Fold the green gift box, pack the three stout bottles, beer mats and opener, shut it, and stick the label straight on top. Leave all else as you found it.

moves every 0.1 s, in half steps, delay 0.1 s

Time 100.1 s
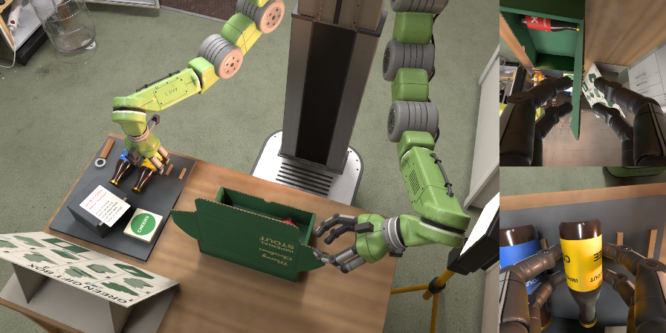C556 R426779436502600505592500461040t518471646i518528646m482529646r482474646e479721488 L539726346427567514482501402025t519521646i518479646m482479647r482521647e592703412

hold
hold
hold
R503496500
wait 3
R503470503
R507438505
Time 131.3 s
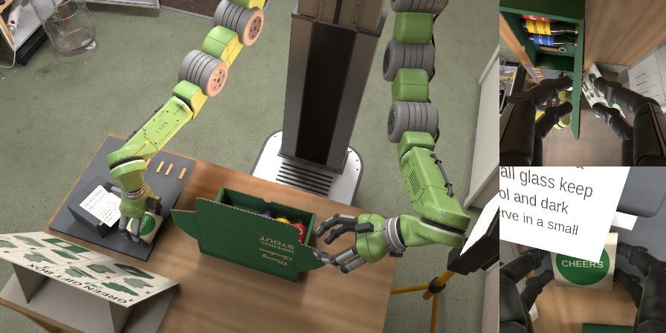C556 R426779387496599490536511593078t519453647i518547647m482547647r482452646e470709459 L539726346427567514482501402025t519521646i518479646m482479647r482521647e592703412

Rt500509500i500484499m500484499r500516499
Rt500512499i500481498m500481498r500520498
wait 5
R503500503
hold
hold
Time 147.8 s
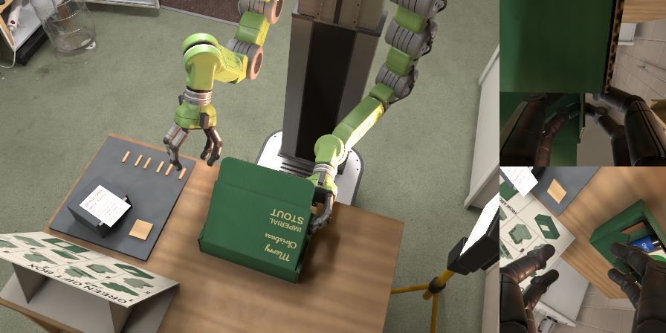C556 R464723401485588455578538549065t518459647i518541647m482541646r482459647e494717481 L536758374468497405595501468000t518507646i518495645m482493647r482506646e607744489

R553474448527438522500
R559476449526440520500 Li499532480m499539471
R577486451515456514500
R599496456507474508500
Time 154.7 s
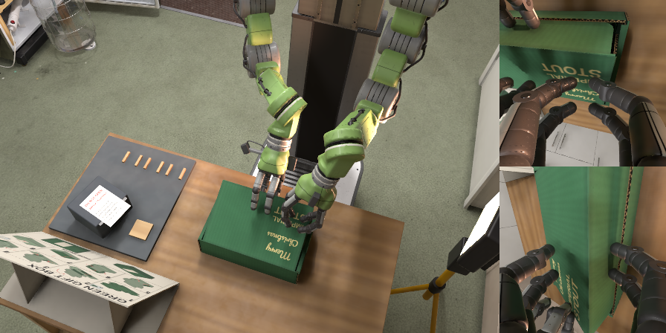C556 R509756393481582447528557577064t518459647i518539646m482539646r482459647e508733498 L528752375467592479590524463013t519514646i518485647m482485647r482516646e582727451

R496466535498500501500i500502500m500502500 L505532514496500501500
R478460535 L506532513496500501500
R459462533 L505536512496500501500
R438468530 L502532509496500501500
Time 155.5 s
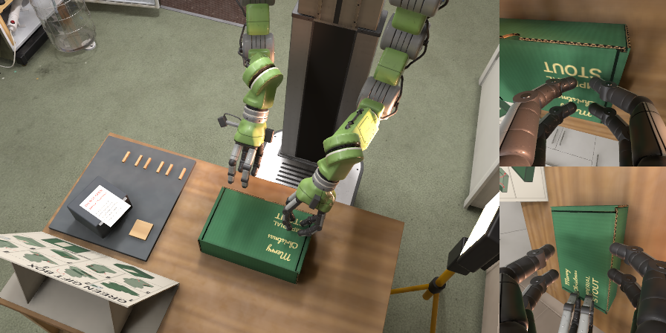C556 R493744405481582446528558577065t518459647i518540646m482540646r482459647e505732506 L529763378465590473590524463014t519515647i518485647m482485647r482516646e586732458

hold
hold
hold
hold
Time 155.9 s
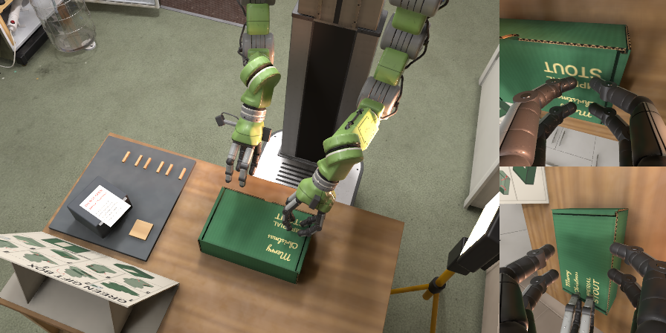C556 R493744404480582446528558577065t518459647i518541646m482540646r482459647e505731505 L529763378465590473590524463014t519515647i518485647m482485647r482516646e586732458

R501496502 Lt500502501
hold
hold
R460500500504522486500t500501500i500499500m500499500r500501500 L500498500t500500501i500501500m500502500
R418502497509546474500t500504500i500495500m500495500r500505500 L502492499t500496500i500504500m500505500r500496501
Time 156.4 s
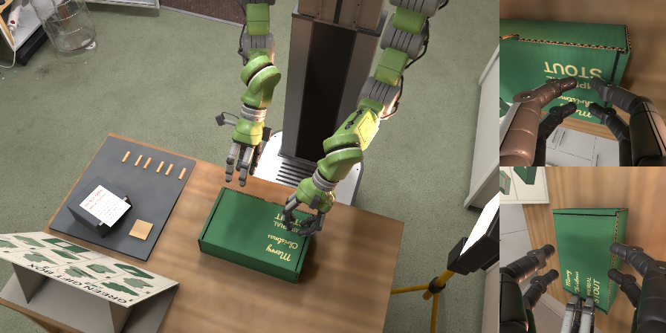C556 R493744405480582446530557577065t518459647i518541646m482540646r482459647e505731504 L529763378465590473590524463014t519515647i518485647m482485647r482516646e586732458

R403502495511554470500t500513498i500481497m500481497r500519497 L502488499t500495500
R403502495510556472500t500503500i500495500m500495500r500505500 L502486499r500496500
R404500496510558475500t500498500i500503500m500503500r500497500 L502486499t500496498i500505498m500505498r500496498
R405500498510558475500t500494501r500491501 L503486500t500499500i500501500m500501500r500498500
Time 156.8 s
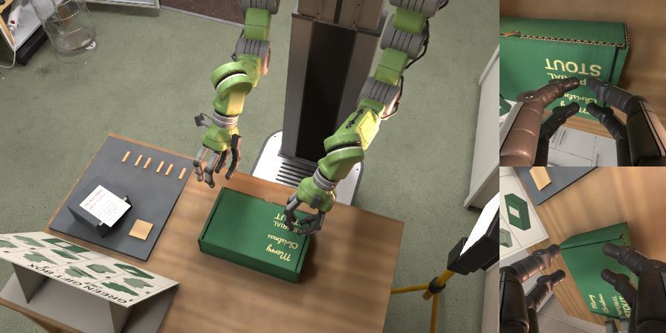C556 R474745403481589459565543563045t518468646i518529645m482529645r482471645e501728494 L529761377465590473590524463006t519511647i518489647m482489647r482512647e586732457

R405500498510558478500i500506501 L503486500r500499500
R407500496511558482500 L502486499t500501501
R405500495511560485500 L502486499m500499500
R404500496511560488500 L504486499
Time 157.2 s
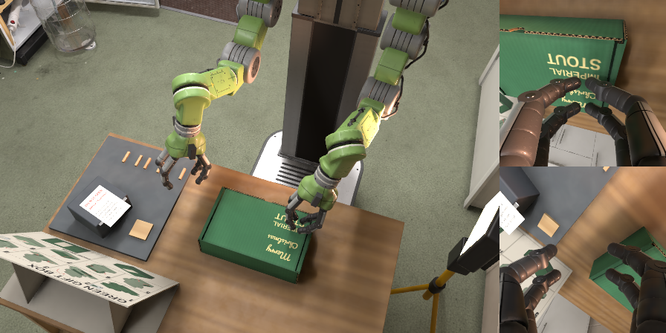C556 R453746403482595475592525531060t518462647i518538647m482538646r482463646e491722481 L530758377465590473590524463004t519510647i518490646m482490647r482511647e586731457

R404502496511560491500 L504488499
R405500495511562491500 L503488500
R407500496510562494500 L502486499
R407500496511560498500 L502486499
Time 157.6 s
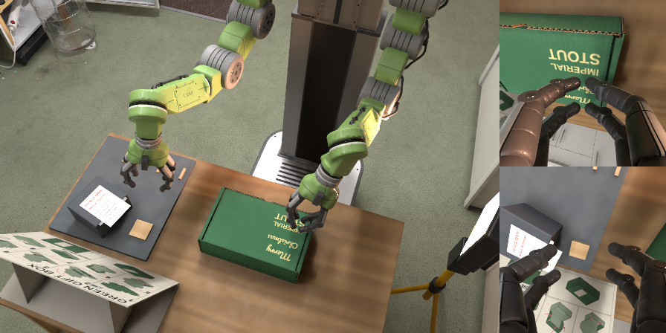C556 R430746401484599494597514482060t518462647i518538647m482538646r482462646e475710465 L530755376465590473590524463004t519510647i518490647m482490647r482511647e585730456

R405502495511560501500 L503486500
R411500495510558502500 L504488499
R446498499507536502500
R484496500
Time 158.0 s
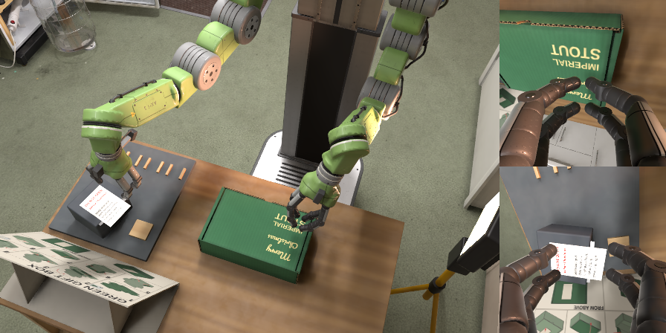C556 R412747401486599509583516447060t518462647i518538647m482538646r482462646e465700457 L530753376465590473590524463004t519510647i518490647m482490647r482511647e585729455

hold
hold
R504498502498500501500
hold
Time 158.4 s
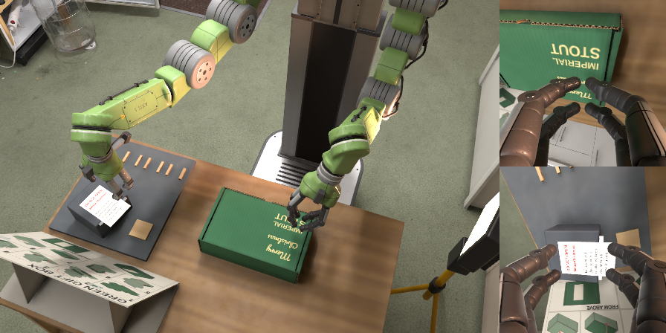C556 R409747400486598510580517443060t518462647i518538647m482538646r482462646e463698456 L530753376465590473590524463004t519510647i518490647m482490647r482511647e585729455

L502500499
R501500502
hold
hold
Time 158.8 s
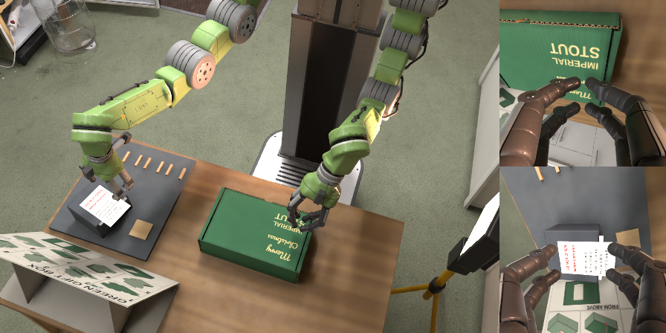C556 R409747400486598510580517443060t518462647i518538647m482538646r482462646e463699456 L530753375465590473590524463004t519510647i518490647m482490647r482511647e585729455

B501500500
B507500502
B517500504
B522500505
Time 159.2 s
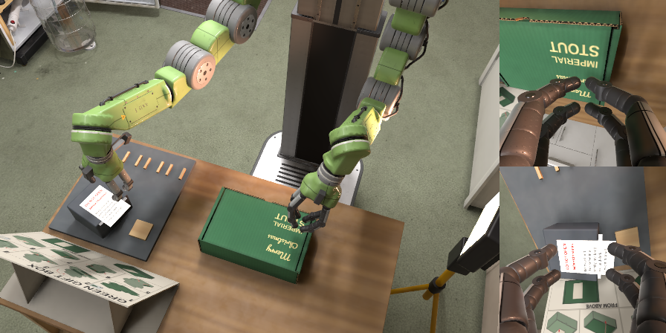C556 R409746398486599509580517443060t518462647i518538647m482538646r482462646e462699452 L530752373465590473590524463004t519510647i518490647m482490647r482511647e584729452

B519500504
hold
L505494509
hold
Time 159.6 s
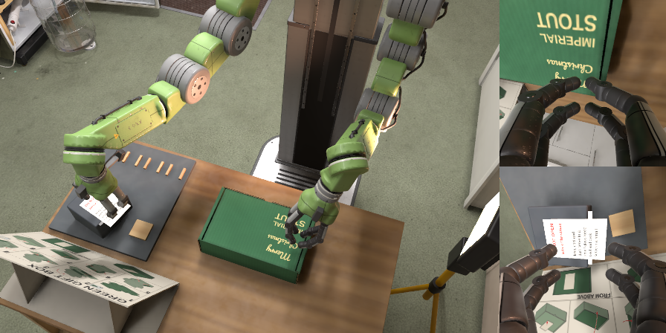C556 R407748389486598510581517444060t518462647i518538647m482538646r482462646e461699447 L529754366465590473590524464004t519510647i518490647m482490647r482511647e583729447

hold
hold
hold
hold
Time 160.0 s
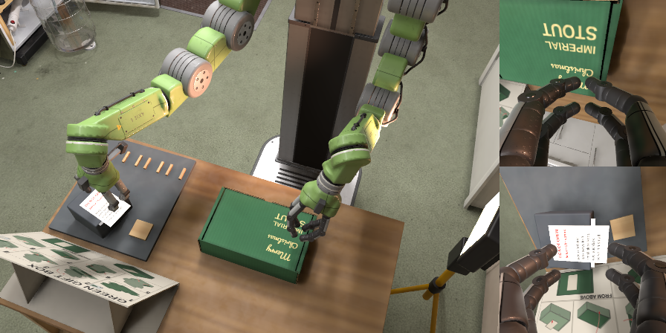C556 R408747392486599509581517444060t518462647i518538647m482538646r482462646e461699447 L530753368465590473590524464004t519510647i518490647m482490647r482511647e583729448

hold
hold
hold
R507522502
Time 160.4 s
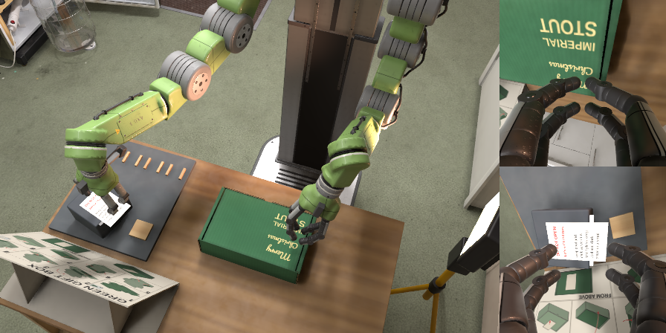C556 R408747391486598510581517444060t518462647i518538647m482538646r482462646e461699447 L529753368465590473590524464004t519510647i518490647m482490647r482511647e583729448

R509548498
R510558496
R509552498
R507544502
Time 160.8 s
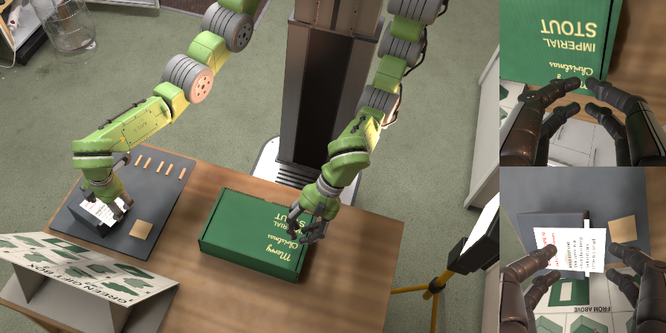C556 R409757390486598510581517444060t518462647i518538647m482538646r482462646e462702447 L529753367465590473590524464004t519510647i518490647m482490647r482511647e583729447

R504534505
R495518510
R486504512t500502500i500498500m500498500r500502500
R483496514t500505499i500493499m500493499r500507499
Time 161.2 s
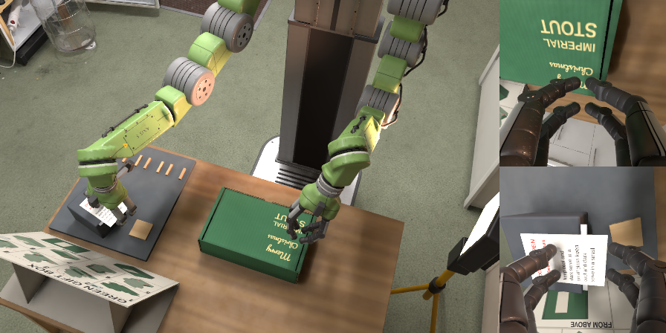C556 R409764391486599510581517444061t518462647i518538647m482538646r482462646e462705448 L529753368465590473590524464004t519510647i518490647m482490647r482511647e583729447

R483492514t500511498i500483497m500483497r500516497
R486486512t500516497i500471494m500472495r500524495
R489482512t500510498i500476495m500476496r500515496
R492486509t500495502i500501501m500499501r500491502
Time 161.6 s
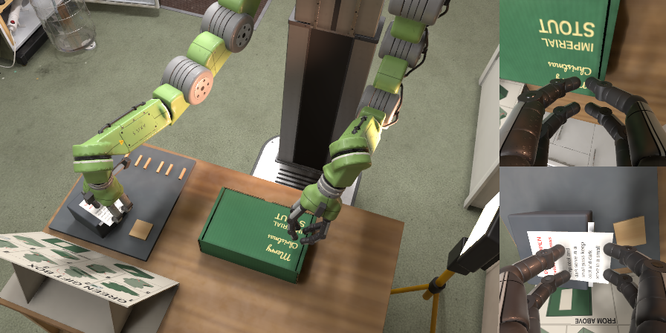C556 R406761393486599510581517444027t518477644i518520643m482521643r482483643e461705449 L530753367465590473590524464004t519510647i518490647m482490647r482511647e583729447

Rt500493503i500513504m500511504r500487504
R506494500i500516505m500515505
Ri500504501m500504501r500498501
R507496499t500505499i500491499m500491499r500508499
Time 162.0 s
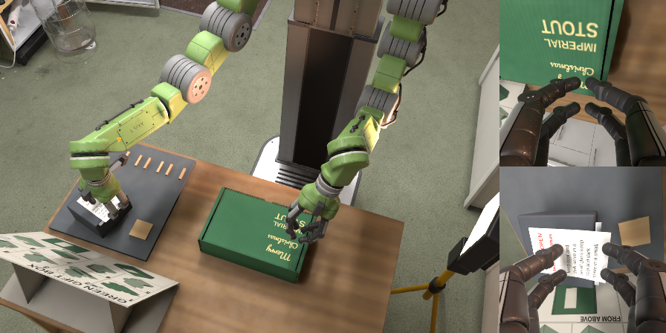C556 R406760393486598510581517444047t518470647i518533647m482531647r482470646e461704449 L529753368465590473590524464004t519510647i518490647m482490647r482511647e583729447

R507496499t500510497i500481495m500483495r500516496
R506496500t500515496i500475493m500477493r500522494
R504496502t500511497i500482494m500482494r500515495
R504496502t500512497i500484495m500484495r500515495
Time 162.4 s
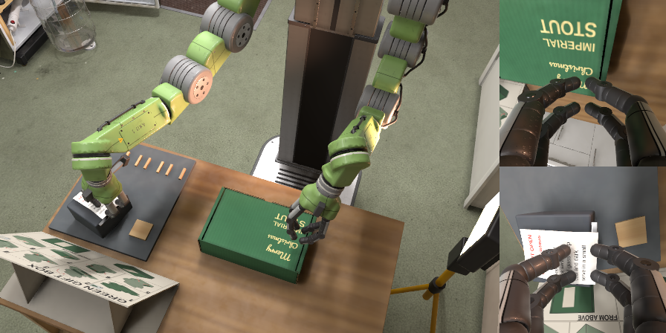C556 R407760392486598510581517444016t518481644i518513642m482513642r482487642e461704449 L530753368465590473590524464004t519510647i518490647m482490647r482511647e583729447

R504496499t500507499i500493499m500493499r500507499
R504496499t500508498i500491498m500491498r500509498
R506496500t500493504i500513507m500511506r500490506
R506496500t500493504i500511506m500508505r500492505
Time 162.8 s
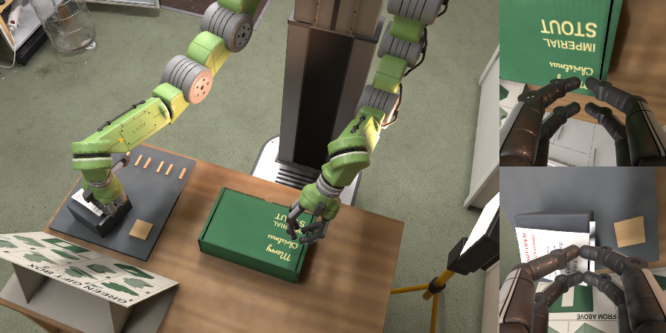C556 R407759392486598510581517444000t518490642i518503640m482506641r482494641e461704448 L529753368465590473590524464004t519510647i518490647m482490647r482511647e583729447

Rt500495504i500510506
R503496500t500498501i500501501m500501501r500499501
R506496500t500505498i500492497m500493497r500508497
Rt500511496i500484494m500484494r500516494
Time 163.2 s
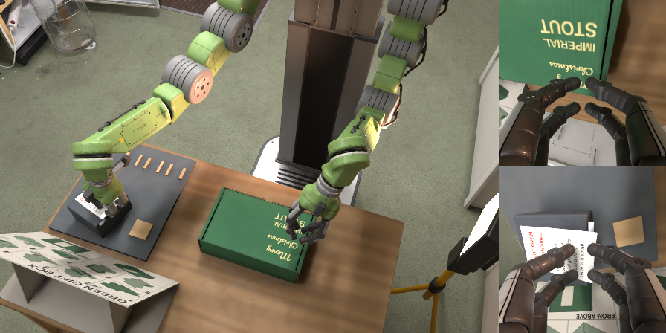C556 R408759392486598510581517444013t518484646i518513646m482513646r482487646e462704448 L529753368465590473590524464004t519510647i518490647m482490647r482511647e583729447

R506496500t500511496i500484494m500485494r500516494
Rt500511496i500484493m500484493r500515493
R506498500i500490495m500487494r500512494
Rt500501500i500500501m500497499r500502499
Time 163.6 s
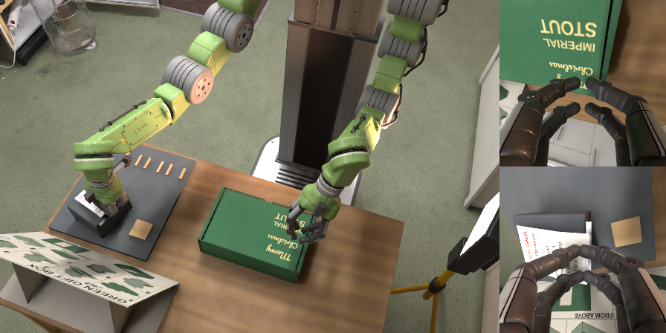C556 R408759391486598510581517444000t518491644i518502642m482506643r482495643e462704448 L529753368465590473590524464004t519510647i518490647m482490647r482511647e583729447

Rt500497501i500505502m500502501r500498501
R501496502t500499502i500503504m500502503r500498503
Rt500500502
Rm500499502r500501502
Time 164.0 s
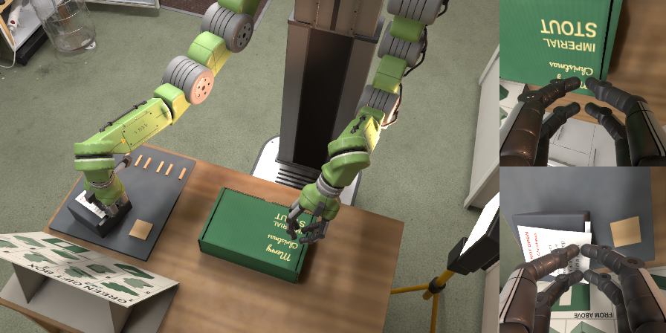C556 R408759391486598510581517444001t518489646i518506646m482508646r482492646e462704448 L529753368465590473590524464004t519510647i518490647m482490647r482511647e583729447

Rt500503501i500498501m500496501r500503501
Rt500504500i500498500m500496500r500504500
Rt500505500r500503500
Rt500503499i500495498m500494498r500505498
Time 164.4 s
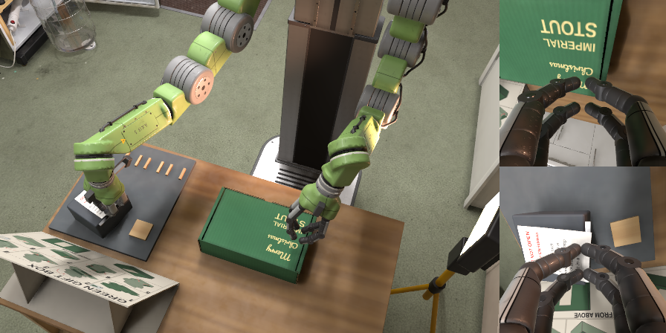C556 R408759391486598510581517444000t518492647i518506647m482507648r482493647e462704448 L529753368465590473590524464004t519510647i518490647m482490647r482511647e583729447

R504496502t500503498i500493497m500493497r500506497
hold
hold
Rm500493497r500506498
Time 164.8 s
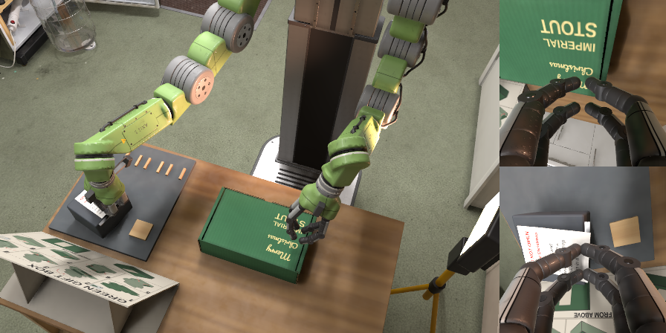C556 R409759391486598510581517444000t518492646i518504647m482506647r482494647e462704448 L529753368465590473590524464004t519510647i518490647m482490647r482511647e583729447

hold
R503500503
R506500500497500497500m500494497r500506497
R507502499495498494500t500503499i500496498m500495497r500505497
R507502499495498494500t500500499i500500499m500499498r500501498
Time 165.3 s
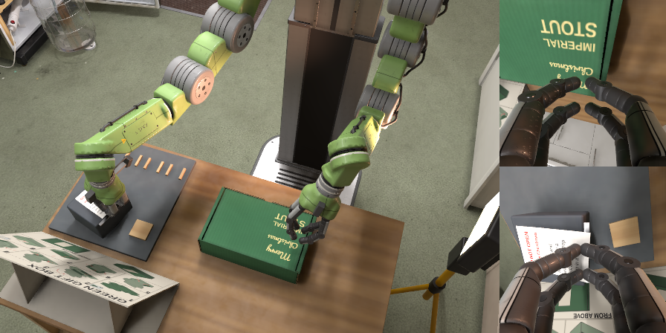C556 R409759391487599509581515444000t518492646i518504647m482506647r482494647e462704448 L529753368465590473590524464004t519510647i518490647m482490647r482511647e583729447

R506504500495500494500t500496500i500507500m500505500r500495500
R504504499493500492500t500494500i500509500m500508500r500492500
R506506498494500490500t500496500m500509500
R507506499494500490500t500495500i500509500m500511500r500493500
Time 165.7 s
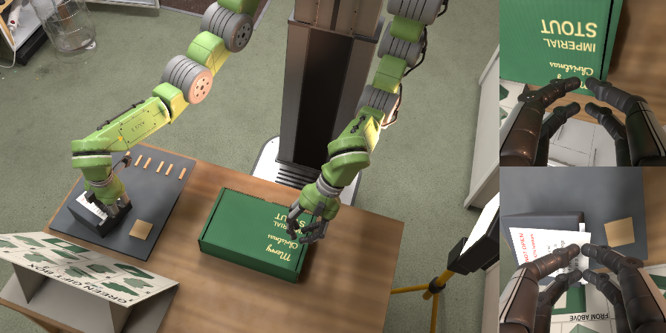C556 R410760390492600505582509444003t518489646i518508646m482508646r482490646e461705449 L529753368465590473590524464004t519510647i518490647m482490647r482511647e583729447

R504508502495500494500i500505500m500508500
R500510503m500506500
R501508504r500499500
hold
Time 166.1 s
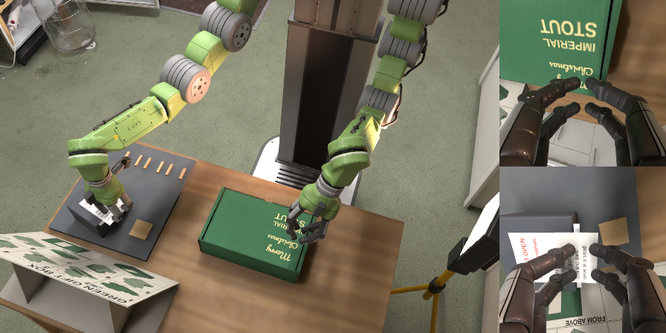C556 R410763390497600502582504444016t518484646i518516646m482519646r482484646e460705450 L529753368465590473590524464004t519510647i518490647m482490647r482511647e583729447

R503502503m500500501
Ri500500501m500499501
hold
Rm500498500
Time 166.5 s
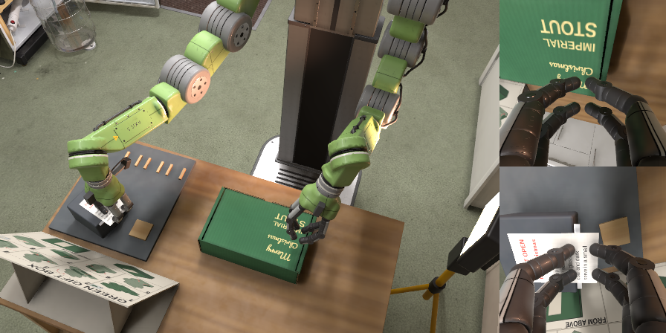C556 R410763390497600502582504443016t518484646i518516646m482519647r482484646e460705450 L529753368465590473590524464004t519510647i518490647m482490647r482511647e583729447

Rm500498499
R504500502t500498500i500504501m500500499r500498500
R506502500503500503500i500505502
R506502500502500506500t500496500i500508502m500503499r500496500
R507502499502500506500i500509502m500504499
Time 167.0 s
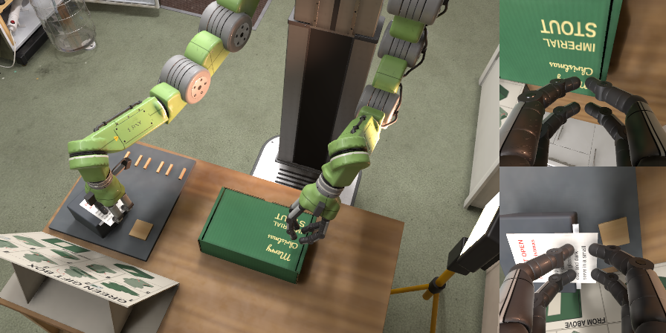C556 R411763390496600503582505443017t518482646i518515645m482518647r482482646e460705449 L529753368465590473590524464004t519510647i518490647m482490647r482511647e583729447

R509504498502500506500t500496500i500513502m500507499r500495500
R510504496504500505500i500515503m500507500
R513504497505500509500t500495500i500519503m500510500r500495500
R514508495512498516500i500520504m500511501
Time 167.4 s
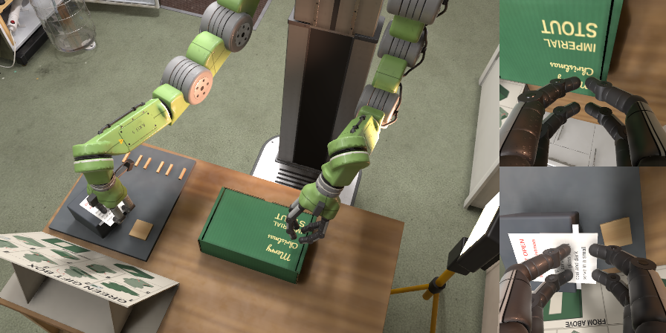C556 R411763389492599506582510443022t518478646i518516644m482519645r482478646e462705448 L529753368465590473590524464004t519510647i518490647m482490647r482511647e583729447

R516512494514498522500t500495500i500524503m500512501r500495500
R516516494515500524500i500525504m500504501
R513518497518502524500i500529505m500500501
R505510496518500527500i500505501
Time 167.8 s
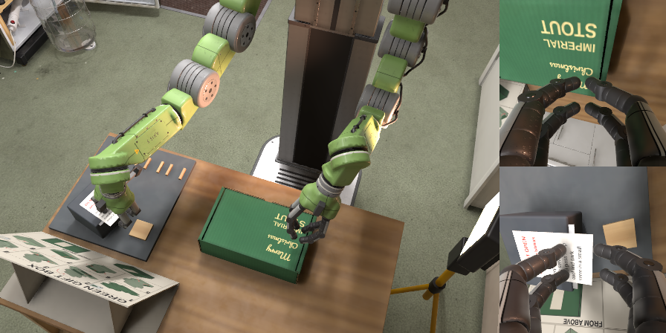C556 R413765389479597514580526446041t518473646i518530647m482530646r482473646e466706445 L530753368465590473590524464004t519510647i518490647m482490647r482511647e583729447

R504510499518500527500i500491499m500498500
R504508502518500527500i500487499
R503506503514500522500i500491499
Rt500501500i500497499m500497500r500502500
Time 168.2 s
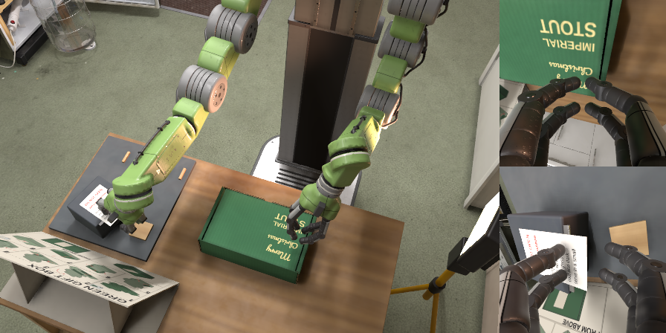C556 R413767388460588527572548450044t518472646i518533647m482529647r482471646e472704440 L530753368465590473590524464004t519510647i518490647m482490647r482511647e583729447

Rt500506499i500493498m500490498r500509498
Rm500491498
hold
R503498503
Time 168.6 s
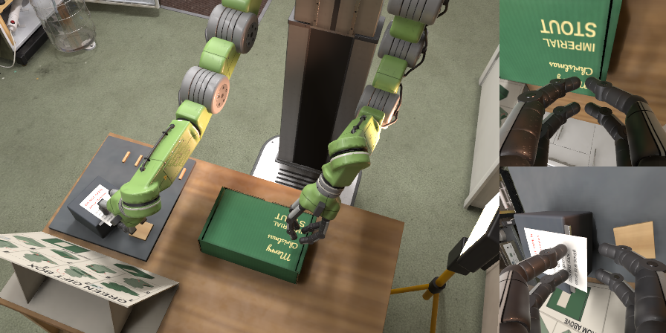C556 R413767388456585530570553452032t518477646i518525645m482521645r482475646e473704439 L529753368465590473590524464004t519510647i518490647m482490647r482511647e583729447

R500498503
R498496504
R498494504
R497494505
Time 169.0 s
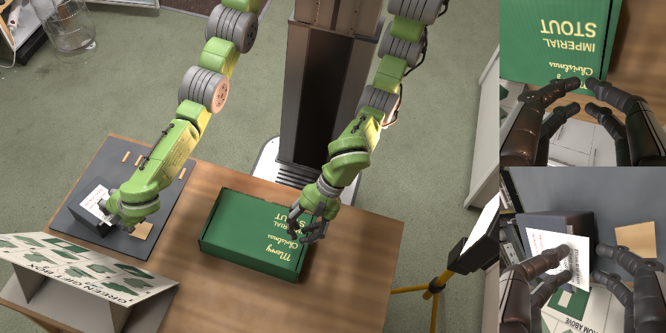C556 R413766388456585530570553452030t518478645i518524645m482519645r482478645e472704440 L530753368465590473590524464004t519510647i518490647m482490647r482511647e583729447

R497492505t500504499i500496499m500496499r500505499
R497492505t500506499i500494499m500494499r500506499
R500492506t500499501i500501501m500502502r500498502
R500492506t500501502i500498502m500500503r500500503
